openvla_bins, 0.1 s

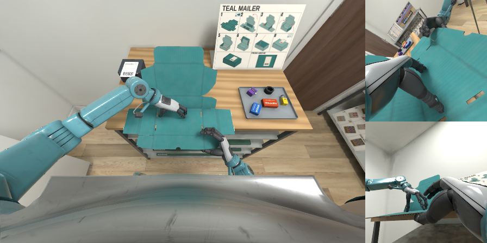R 84 80 549, -92 -24 30, 13 -93 -34, 57, tips 15 10 124, 21 83 125, 4 82 125. L -49 -29 622, 3 40 92, -100 0 3, 96, tips 15 13 123, 21 -104 125, 5 -102 124. Base. Head 0 62. Camera 548, 0 -47 -88

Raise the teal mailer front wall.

127 115 122 125 133 121 149 128 128 128 128 128 128 128 128 128 128 128 128 128 128 128 255 128 128 128 127 127 128 128 128 128 128 128 128 128 128
